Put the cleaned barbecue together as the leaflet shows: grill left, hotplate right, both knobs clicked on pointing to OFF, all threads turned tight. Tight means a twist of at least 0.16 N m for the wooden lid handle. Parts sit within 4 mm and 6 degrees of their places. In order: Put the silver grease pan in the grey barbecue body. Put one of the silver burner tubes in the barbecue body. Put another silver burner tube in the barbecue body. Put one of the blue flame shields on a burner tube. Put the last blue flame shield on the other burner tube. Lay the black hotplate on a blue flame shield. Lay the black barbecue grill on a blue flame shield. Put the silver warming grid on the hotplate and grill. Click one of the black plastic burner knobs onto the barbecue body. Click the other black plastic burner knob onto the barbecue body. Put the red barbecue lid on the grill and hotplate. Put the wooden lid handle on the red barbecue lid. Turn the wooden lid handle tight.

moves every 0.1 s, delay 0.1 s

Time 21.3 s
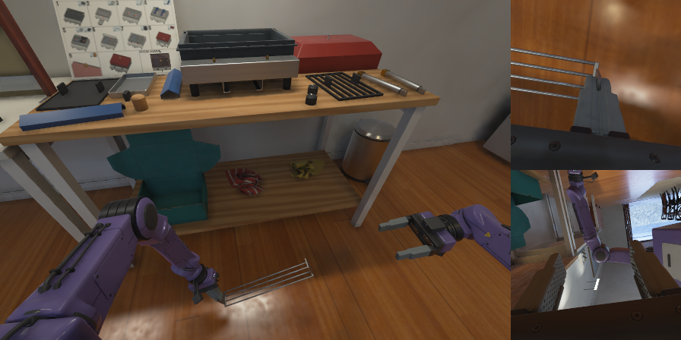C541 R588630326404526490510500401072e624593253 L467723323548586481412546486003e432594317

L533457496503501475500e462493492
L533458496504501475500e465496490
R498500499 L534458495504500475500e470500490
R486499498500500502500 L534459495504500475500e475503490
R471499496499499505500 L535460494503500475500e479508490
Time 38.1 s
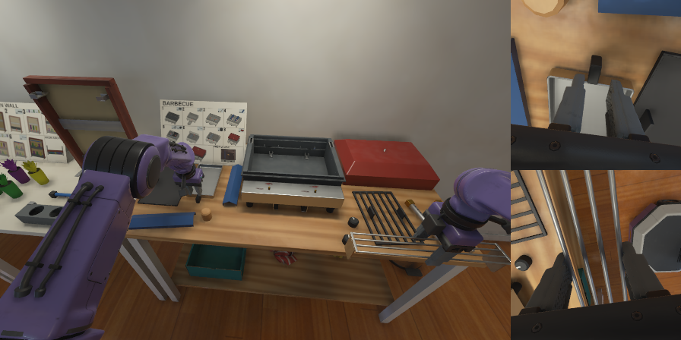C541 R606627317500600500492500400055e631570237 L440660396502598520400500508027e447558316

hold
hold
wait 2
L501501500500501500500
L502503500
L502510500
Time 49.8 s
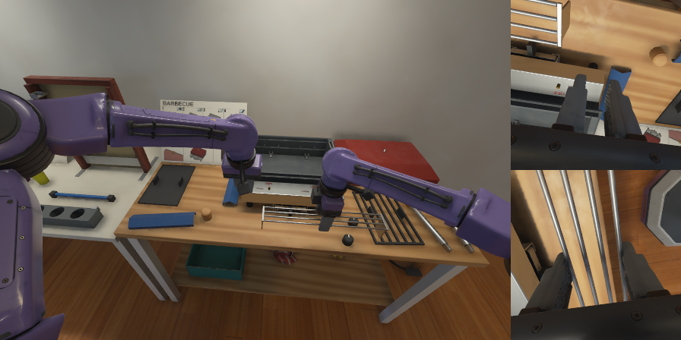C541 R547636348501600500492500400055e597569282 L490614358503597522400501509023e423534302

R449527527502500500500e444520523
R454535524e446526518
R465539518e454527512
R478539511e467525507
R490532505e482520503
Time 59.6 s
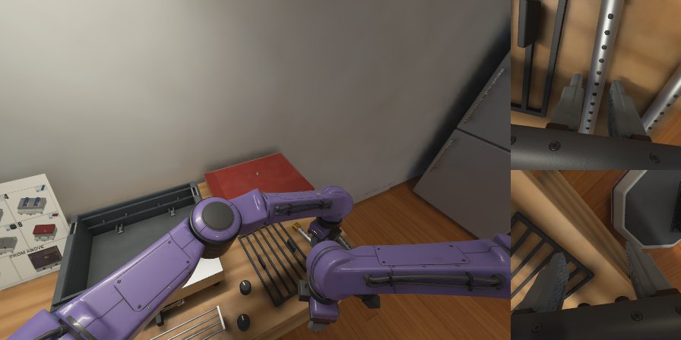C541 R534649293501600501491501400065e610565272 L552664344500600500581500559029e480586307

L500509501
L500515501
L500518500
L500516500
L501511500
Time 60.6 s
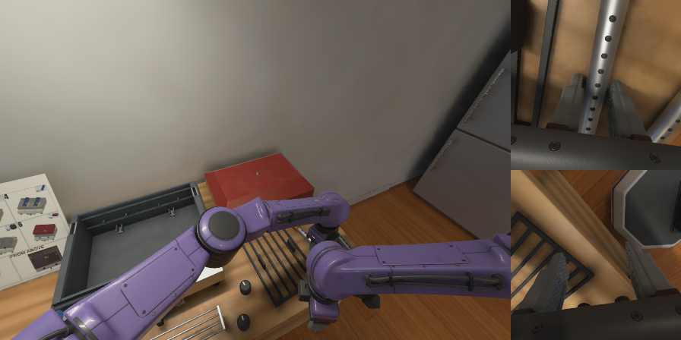C541 R534649293501600501491501400065e610565272 L552671344501600500580499559029e482591305

hold
hold
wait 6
L499484501500495500500e495494506
L497467501500489500500e488483512
L490451501500479500500
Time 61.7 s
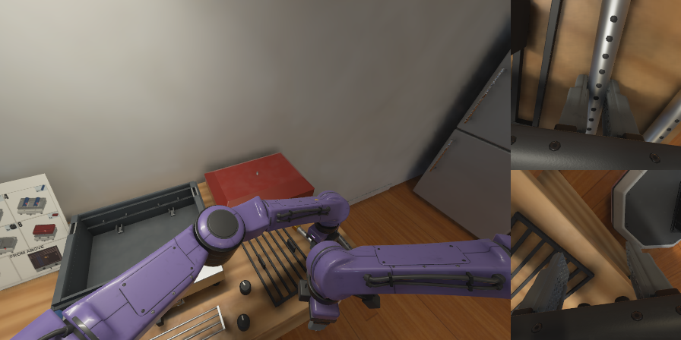C541 R534649292501600501491501400065e610564272 L552669344500600500579500562020e481590306

R500500499 L481446501500472500500
L469448501499466500500
L461453501499465500500
L453460501499464501500e452460515
L448465501499464501500e449464511
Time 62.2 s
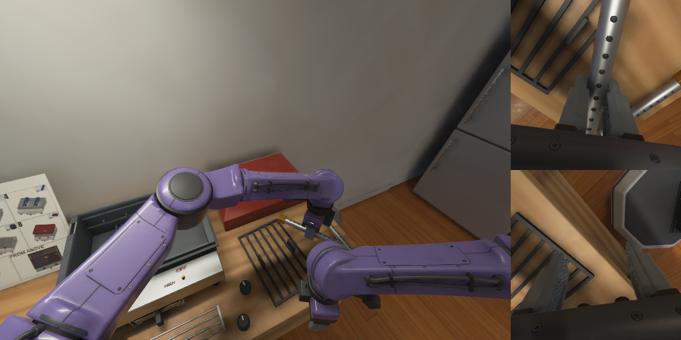C541 R534650292501600501491501400065e610565272 L542648345501600501546499589020e467574314

L445470501499464501500
L443474502499464500500
L441478502499464500500
L440480502499463501500e449472494
L440482501499463501500
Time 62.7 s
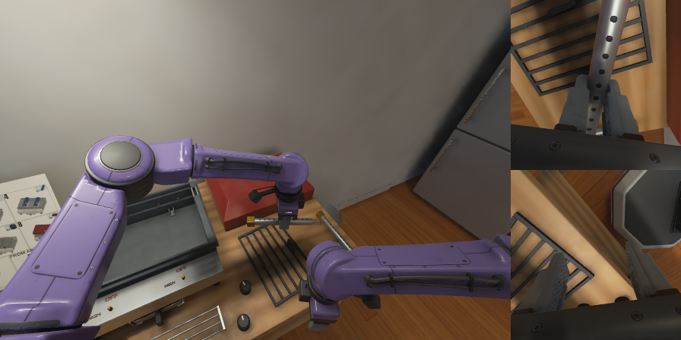C541 R534650292501600501491501400065e610565272 L518637346501600501495499600020e445559317

L440482501499464501500
L440483502499464501500
L440483502499464500500e452482481
L440483502499463500500e453485479
L439483501499464501500e454488477
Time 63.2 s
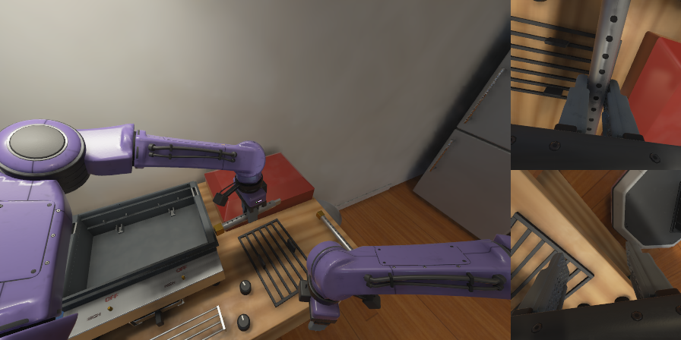C541 R534650292501600501491501400065e610564272 L493630346501600501445500583020e424549311

L439483502499464501500e456489475
L440483502500464501500e458491473
L440484502500463501500e460493471
L440485501500463501500e461496470
L439489501499464500500
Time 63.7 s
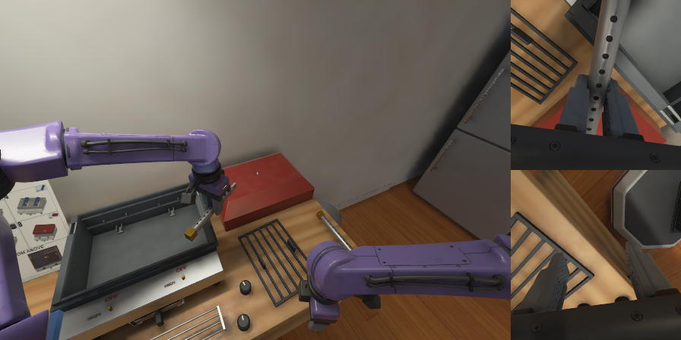C541 R534649292501600501491501400065e610565272 L468623347500600501410500544020e405544300

L439493502499464500500
L439501502499464500500
L441510503499464501500e470514476
L449525502500464501500
L460538501500465501500
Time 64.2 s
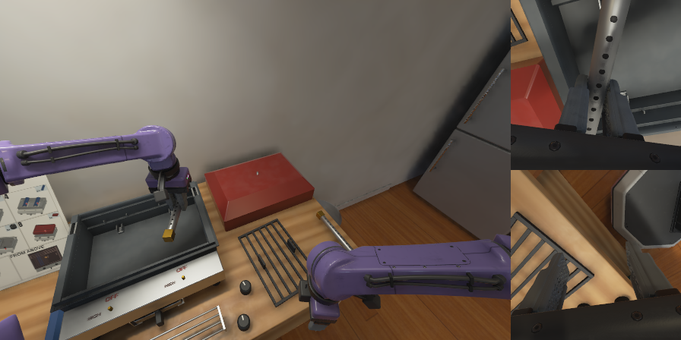C541 R535650292501600501491501400065e610565272 L443623348501600500400501493020e390547288

L474548500500470501500
L487551500500478500500e499513507
L495548500500488500500e502514511
L499540500
L499526500
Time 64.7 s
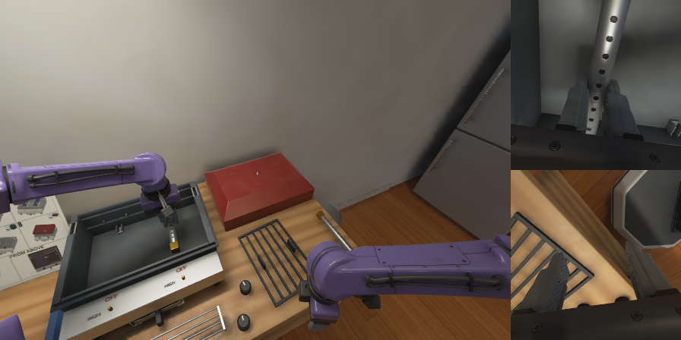C541 R534650292501600501491501400065e610565272 L434642349500600500409500459020e386553288

hold
hold
L500500499
hold
hold
hold
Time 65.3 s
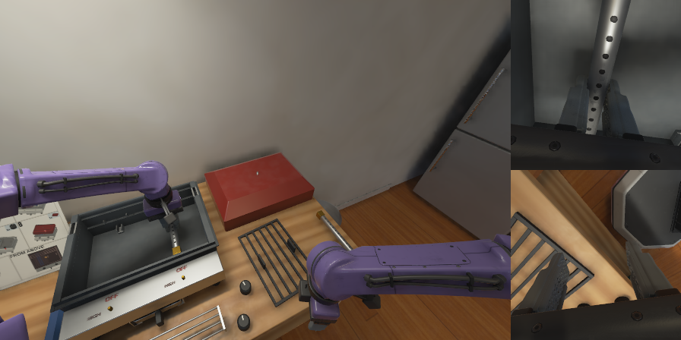C541 R535649292501600501491501400065e610565272 L434647349500600500409500459020e387555290

L501500500500499500500
L502501501
L501507501
L501512500
L500517500
L500518500
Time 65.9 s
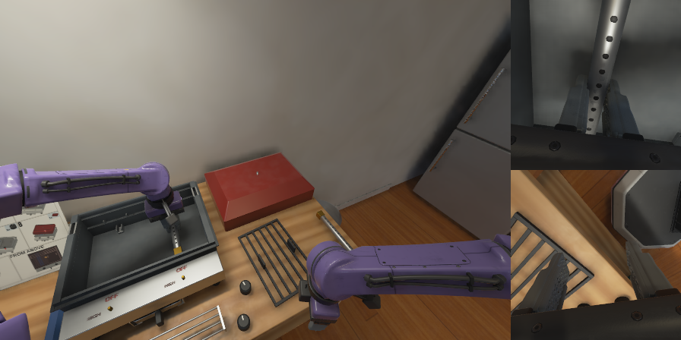C541 R534650292501600501491501400065e610565272 L434649349500600500409500458020e388555291

L500518500
L500517499
L500512500
hold
L500501500500500500500
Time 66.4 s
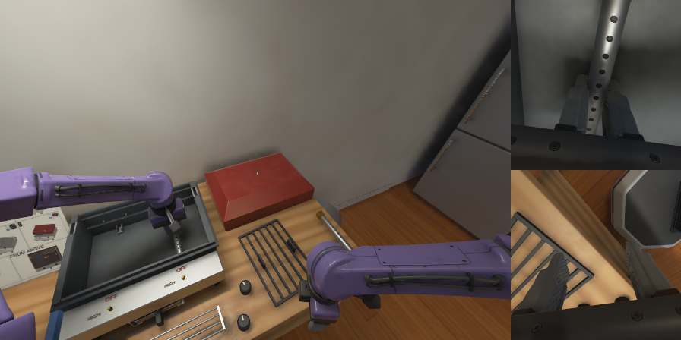C541 R534649292501600501491501400065e610565272 L434657349500600500409500458020e389557294

hold
hold
L500501500500500500510
L500501500500500500509
hold
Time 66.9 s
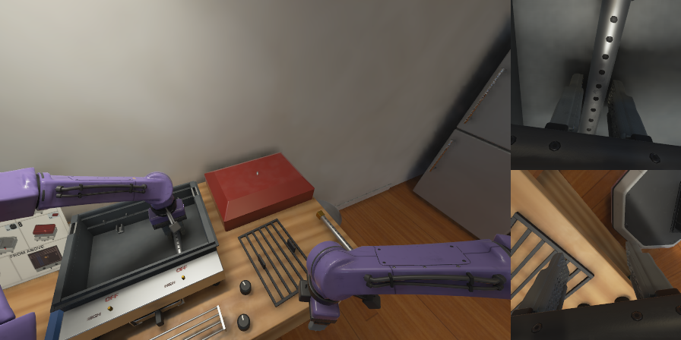C541 R534650292501600501491501400065e610565272 L434657349500600500409500458030e390557294

hold
R504500507500503500462 L500493499e497500497
R511500519501509500500 L500480499e494497492
R520501533501515500500 L500466500e492492487
R527501544502520500500 L500456500e492490485
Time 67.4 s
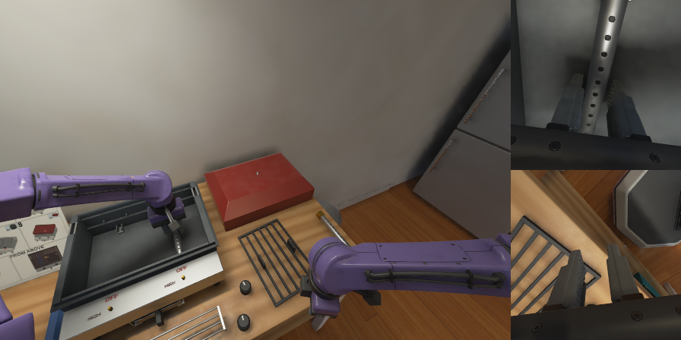C541 R536650295501600502487502401027e610565272 L434655349500600500409500458029e389557293

R532501551502523500500 L500450500e494487485
R533501554503525499500 L500444501e495485484
R534501555503525499500 L498443502e497484486
R533501555502525499500 L498446503e499485488
R534502555502525499500 L497459502
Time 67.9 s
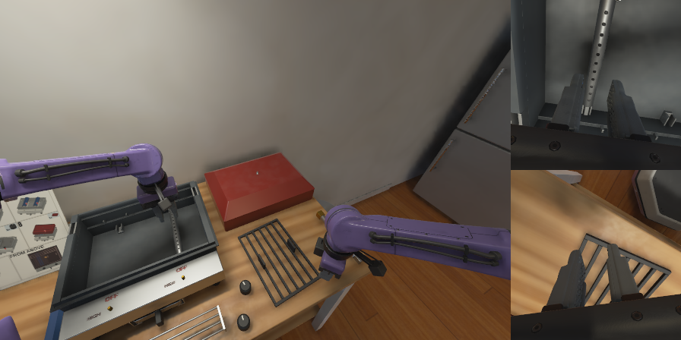C541 R550650318503600504453505412027e612566270 L434632349500600501409501458029e385552286

R534504555502525498500 L499476502
R534506554503525498500e488507513 L499490501
R533508554503525498500e485509515
R532513552503525498500e483515517
R530520549502525498500
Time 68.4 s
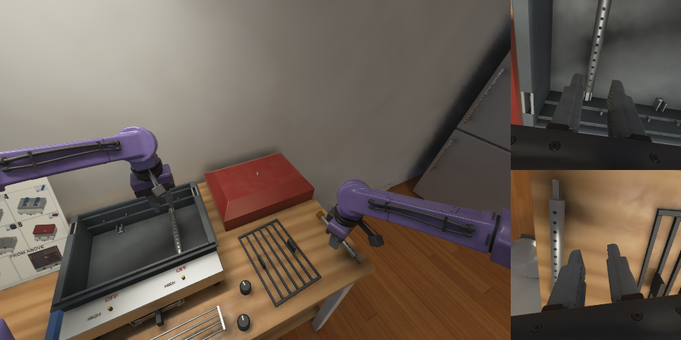C541 R564652341506600505425508435027e608568274 L433623350500600500409500458029e385548283

R524525540502522498500
R516530527502518499500
R508526515502512499500
hold
hold
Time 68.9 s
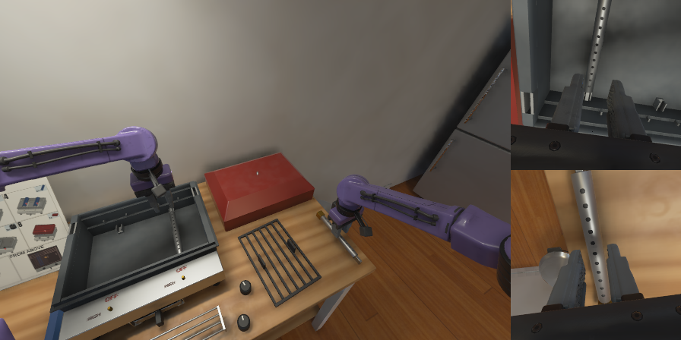C541 R572663354509599504410510458027e600575281 L433624350500600500409500458029e386548283

R500501500
hold
hold
R500502501
R500504502
R501510502
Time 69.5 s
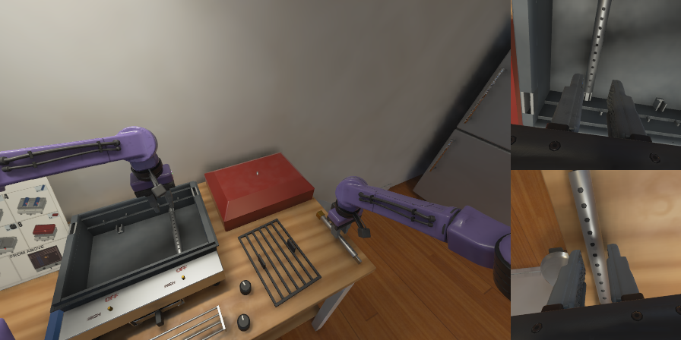C541 R572664354510599505410511459027e599576282 L433624350500600500409500458029e386548284

R501515502
R502518501
R501517501
R501511500
hold
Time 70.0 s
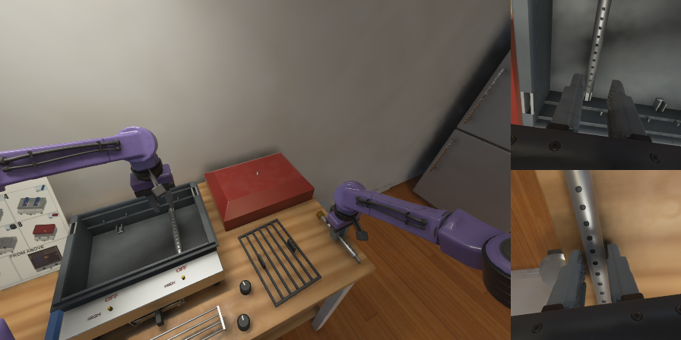C541 R573669355510599504410511459027e597579283 L433624350500600500409500458029e386548284

hold
hold
R500500500500500500473
hold
hold
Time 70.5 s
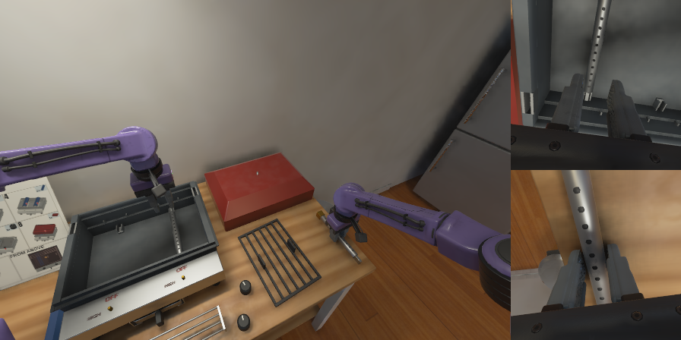C541 R573671355510599505410511459020e597580283 L433624350500600500409500458029e386548284

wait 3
R500488500e504497498
R500474500e507488495
R500457500e509480495
R500447500e510474492
R500442500
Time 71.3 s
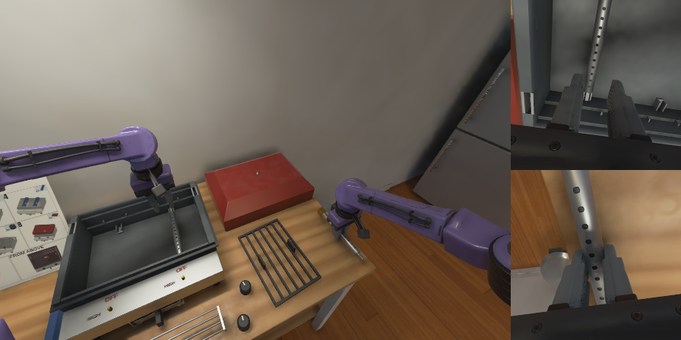C541 R573664355510599505410511459020e599577282 L433624350500600500409500458029e385548283

R500440500
R500440500
R500441500e503473492
R499445499e501477494
R499452500
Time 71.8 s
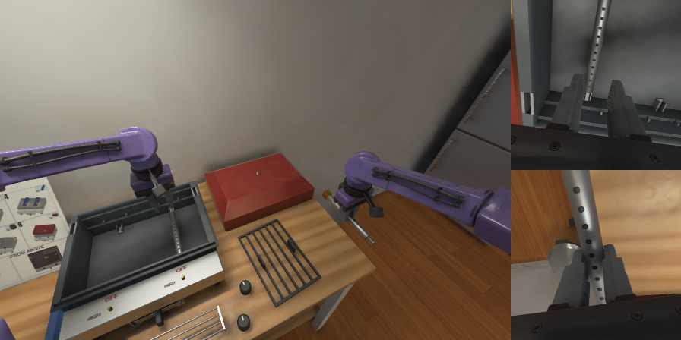C541 R573642355510599505410511459020e602564278 L433624350500600500409500458029e386548284

R500468500
R500483500
hold
hold
hold
